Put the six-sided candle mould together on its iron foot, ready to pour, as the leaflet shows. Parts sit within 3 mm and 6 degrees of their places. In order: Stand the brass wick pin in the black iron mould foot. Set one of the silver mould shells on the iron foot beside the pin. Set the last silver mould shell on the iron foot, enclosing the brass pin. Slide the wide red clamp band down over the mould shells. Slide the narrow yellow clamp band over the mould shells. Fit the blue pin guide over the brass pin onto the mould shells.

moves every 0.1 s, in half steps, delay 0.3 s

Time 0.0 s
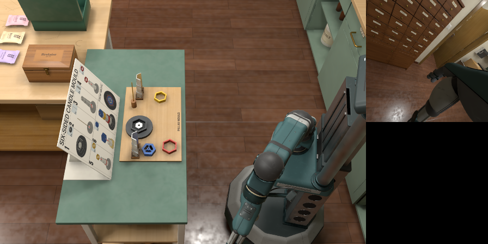C555 R547771342500600500446500416096t515488623i521606624m504606625e601765432

hold
Rm500498500
Ri498500500m500481499
Ri496500500m500456485
Ri495500500m501444462
Rm502458456
Ri498500500m502481468
Rm501496486
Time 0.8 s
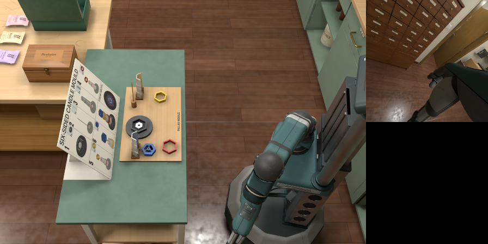C555 R547771342500600500446500416081t515488623i518606624m504562610e601765432

Rm501499494
Rt500501500i499499500m500500495
R494502513t500511501i499489501
R483506531501502502500t500514501
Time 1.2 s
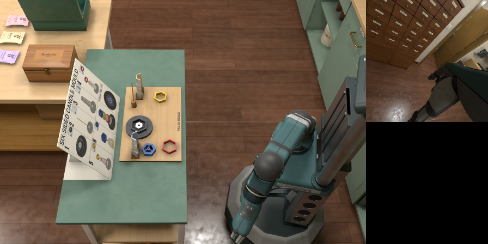C555 R547771342500600500446500416072t515488623i516605624m506544578e601765432

R470508558501504504500t500514499i500485496
R458512579500506506500t500511493i500487489
R448516594502508508500t500513485i501486483
R444518600502508508500t500511485i501489487
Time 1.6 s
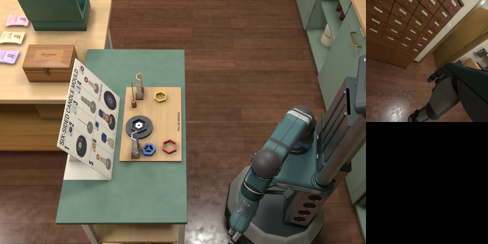C555 R544772348498600501445500417052t515501624i515592624m506544574e603760438

R442518601503510510500t501511489i502490493
R444518602503510510500t500505496i499501500
R443516602505510509500t501509497i501494498m500500499
R441518603506512506500t501505499i501496500m500500501
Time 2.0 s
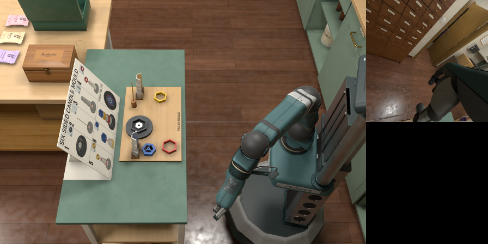C555 R533776367493600502440497420028t516516609i516575608m506544574e608753453

R441518603506512506500t501503499i501495499m500500501
R441518603505512509500
R443518602505512509500t500501500
R441518605506514506500t499500500i500496499m500500499
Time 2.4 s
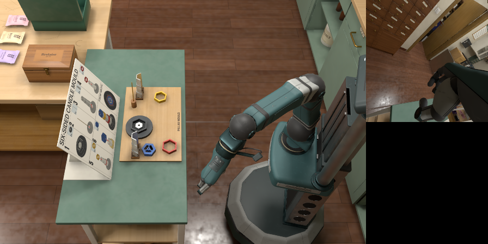C555 R522779388488599506434497425019t517523606i517570608m506544575e612750462

R441518605506514506500t500506498i501491497m500500497
R441518603507512508500t501500500i500501500m500500499
R441518603509512508500t500499500m500500501
R441518605508514506500
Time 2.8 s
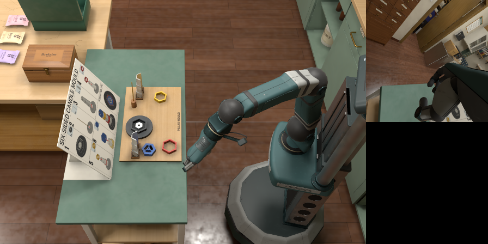C555 R511783408483598511427495432016t516524606i517566607m506544574e614749467

R441518605508514506500
R441518605508512506500
R441518605509512508500
R441518605508512506500
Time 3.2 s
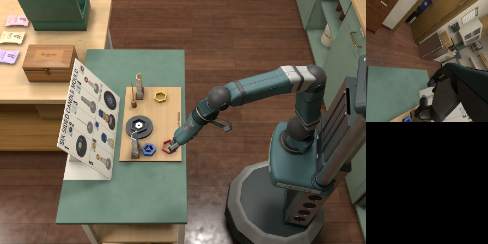C555 R500787429480596518421495439018t517524606i517570607m506544574e613749470

R443518602508512506500
R441518603510512505500
R441518605510510505500
R441520605510510505500
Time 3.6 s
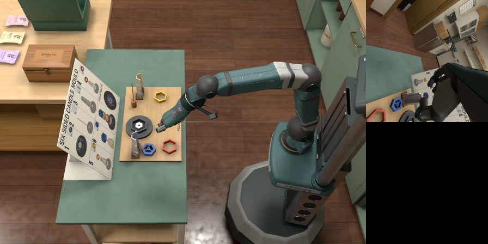C555 R489791449479594525416496446018t517524606i517570607m506544574e609750471

R443520604510510505500
R443518602510508505500
R443518602509508503500
R443518602509508503500
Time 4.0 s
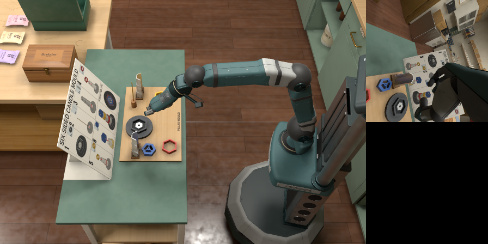C555 R477795470478592533413497452018t517524606i517570607m506544574e600752474

R443520602511508503500
R444520602511506503500
R446518599511506503500
R449518596509504503500
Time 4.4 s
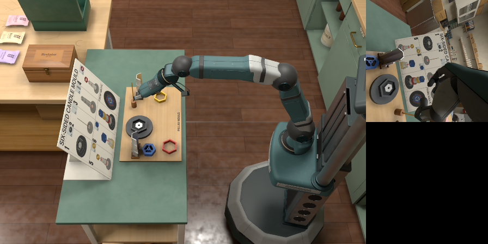C555 R466798491479589540410498456018t517524606i517570607m506544574e589757478

R457514581509504503500
R468510558
R483506533505502503500
R494502514
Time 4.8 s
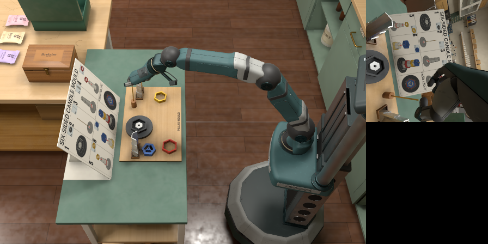C555 R455802510479586547409500460018t517524606i517570607m506544574e578765484

hold
hold
R500502500503498501500
R501506497508494506500
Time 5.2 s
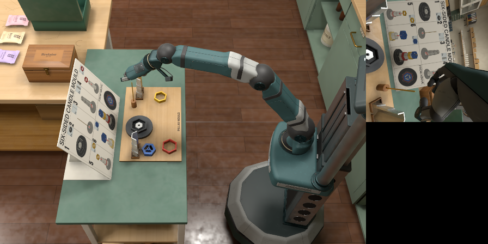C555 R453803514479585549408500460018t517524606i517570607m506544574e576767486

R503514495514488512500
R504524492525482519500
R505532490534476527500
R506536487539476530500
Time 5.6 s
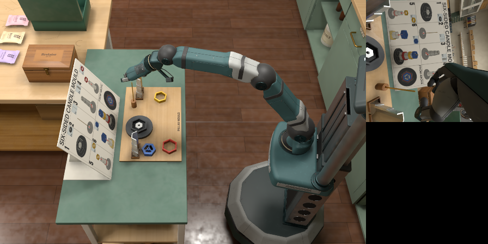C555 R453804514473581552410498456018t517524606i517570607m506544574e578765485

R506536487541478531500
R503538489544480532500
R503538489546482531500
R501534491541486529500
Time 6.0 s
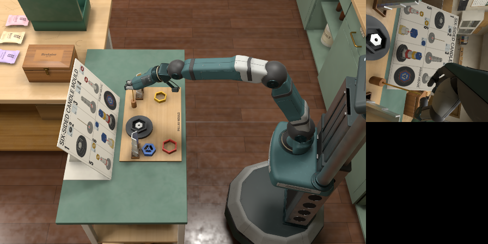C555 R453810512450558564419495441018t517524606i517570607m506544574e586759482

R499530496535490524500t501505500i500495500
R490524507524496515500
R481518519513500508500
R476512524t500501500i500500501
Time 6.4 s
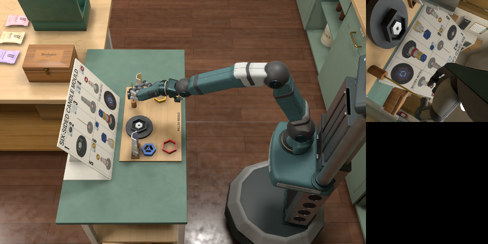C555 R453816511434526571427499432017t517524606i517569607m506544574e586759482

R478508522501502502500t500499500i500498500m500500499
R487502513500502500500t500501500i500495500m500500499
Rt500503500m500500501
R501498502t500504500i500495500m500500501
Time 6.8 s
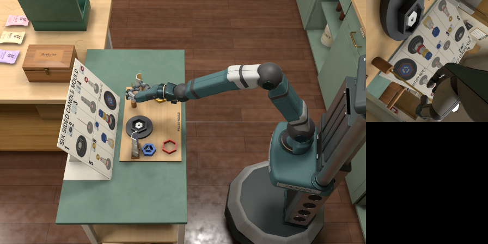C555 R448818515434519573426500433012t517528606i517566608m506544574e581763483

Rt500504500i500495500
Ri500495500
Rt500503500i501495500
Rt500503500i500495500
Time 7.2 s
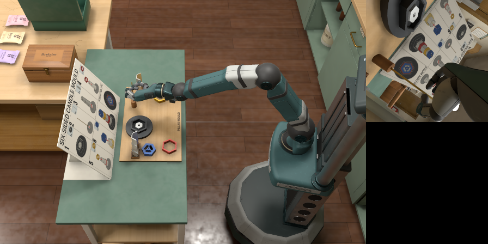C555 R448819516434519573426500433005t517531606i518560608m506543574e580763484

Rt500503500i500495500
Rt500503500i500495499
Rt500503500
Rt500503500
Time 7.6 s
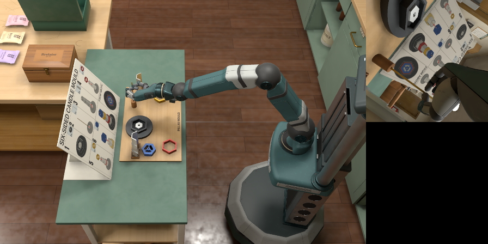C555 R448818516434519573426500433000t517535606i519554608m506543574e580763484

Rt500503500i500499500
Rt500500499i500499499
Rt501502498i501496498m500500497
hold
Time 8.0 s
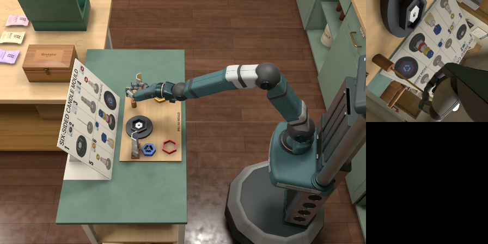C555 R448818516434519573426500433000t517537607i519552608m506543574e580763484

Rt501503498m500500497
R500498500t500504498m500500497
R499488498m500500497
R501474496m500500497
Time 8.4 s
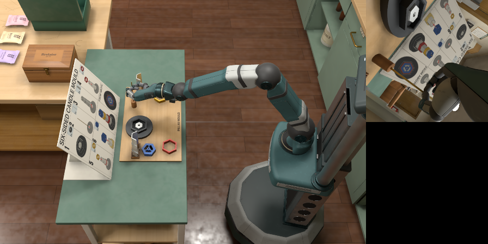C555 R448818516434519573426500433000t518537606i520551608m506543572e580763484

R501456496m500500497
R501446496500500500500
R505446488500498500500m500500497
R510454474500496500500
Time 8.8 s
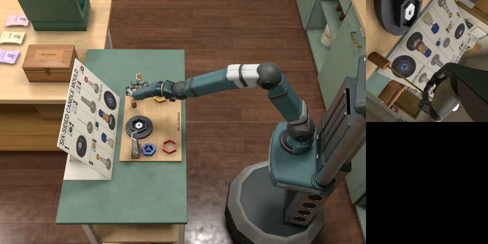C555 R448814515434519573426500433000t518537606i520551608m506544568e582762483

R518476446500492500500
R528498424500488500500
R533510412500486500500
R533510412500486500500
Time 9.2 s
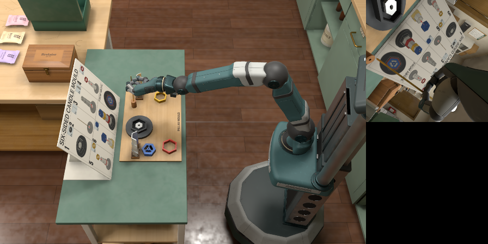C555 R450805509432519570428500430000t518537606i520551608m506544565e587759481

R529512415500486500500
R526514424500488500500
R519522448500492500500
R511526469500494500500
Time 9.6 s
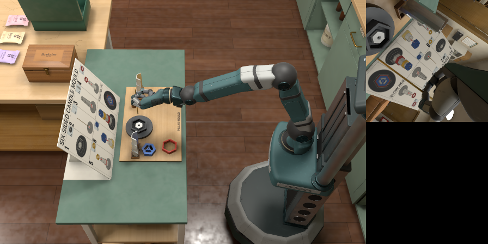C555 R456807491425519564435500424000t518537606i520551608m506544565e593755477

R503520484
hold
hold
hold
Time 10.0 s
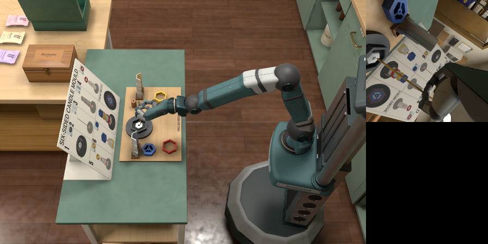C555 R459811483422519560439500421000t518537606i520551608m506544565e594755475

R494502506
R487502511498502501500
R487506513
R492508507
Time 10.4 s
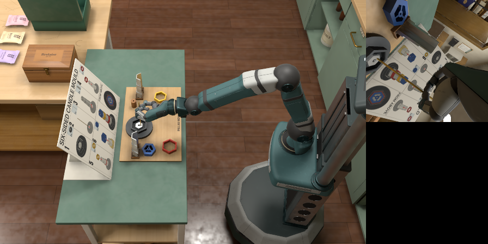C555 R458811483422519560439500421000t518537606i520551608m506544565e593755475

R497514503
R498518501500500500500
R500520500
R500518500
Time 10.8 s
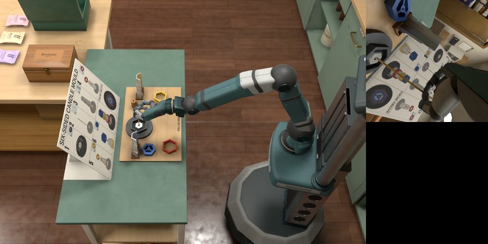C555 R456813485423519561438500422000t518537606i520551608m506544565e591756475

R500514500
hold
hold
hold
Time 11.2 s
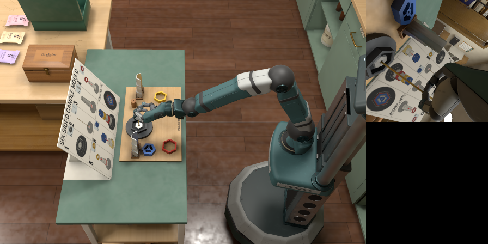C555 R456817485423519561438500422000t518537606i520551608m506544565e589757475

R500502500
R500504500t500503499m500501499
Rt500501500i500499500m500501500
R500502500t500499500i500501500m500499500
Rt500496500i500503500m500499501
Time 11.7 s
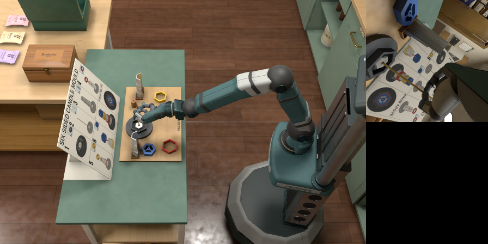C555 R456817485423519561438500422000t518537606i520551608m506544565e589757475

Rt500494500i500506500
Rt499490500i498516500m500500504
Rt500492501m500500506
Rm500500506
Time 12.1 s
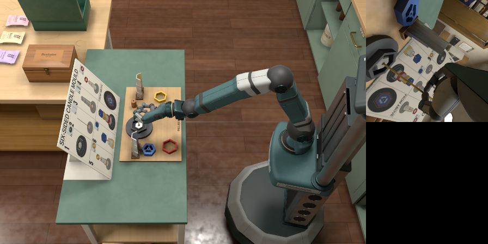C555 R456818485423519561438500422000t518534606i520554608m506543565e589757475

Rt500499500i499503500m500500505
Rt500500499
hold
Rm500501501
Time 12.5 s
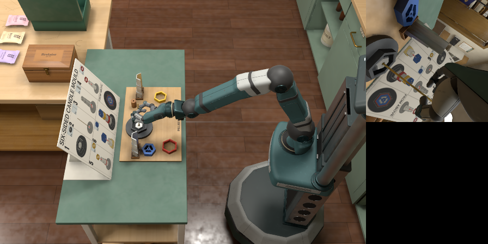C555 R456818485423519561438500422014t517526607i518568608m506543572e589757475

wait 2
R511494494t500497500i500502500
R521488487500498500500
R531480478500496500500
R532480475500496500500t499499500
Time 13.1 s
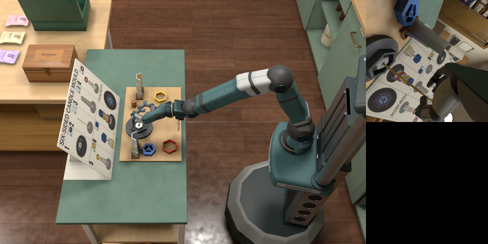C555 R457817485423519561438500421015t517526606i517568608m506544574e590757475

R527482481500496500500
R520488485
R510492493
R503498497
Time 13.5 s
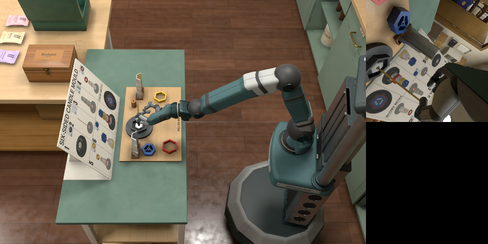C555 R463814480421519559440500420018t517524606i517570608m506544574e596754474

hold
hold
Rt500499501i499502502m500500501
Rt501494509i500509511m499500512
Rt502482517i501522517m498510532
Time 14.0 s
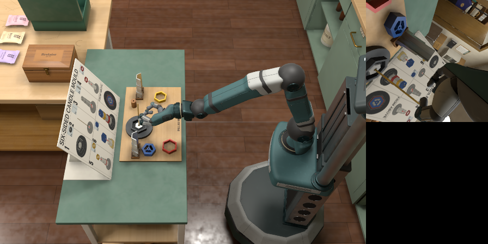C555 R464813479421519558441500419018t517524606i517570608m506544574e598753474

Rt499471515i505530513m499538546
Rt500472508i506524505m501559537
Rt499481501i506513500m502545519
Rt498492499i503505499m502526502
Rt498497500m501512500
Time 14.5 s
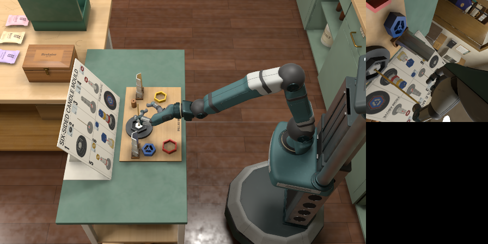C555 R464813479421519558441500419064t517501624i519597625m504564616e598753474

Rm500508500
R500500500499500498500t499507501i500496500m500493500
R500496500491502497500t500511501i500488500m500488500
R500490500479504492500t500515501m500488500
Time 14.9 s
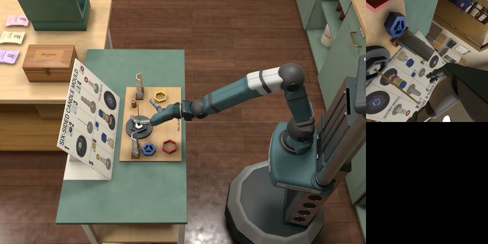C555 R464813479421519558441500419096t515488623i523604625m507604625e598753474

R498486501462508487500t500512500i501493499m500488500
R498482501451512484500t500512500i501492499m500488500
R499480503444516482500t500513500i500488500m500488500
R497478503441518481500t500513500i500488500m500488500
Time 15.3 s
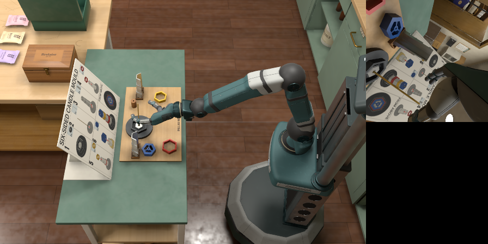C555 R464812479423528557439494421076t515501625i523592626m507593625e599753474

R497476503441520481500t500511500i500488500m500488500
R497478503444522482500t500509500i500488500m500488500
R497480503444524482500t500509500i500489500m500495500
R495480504444526482500t500503500i500495500m500496500
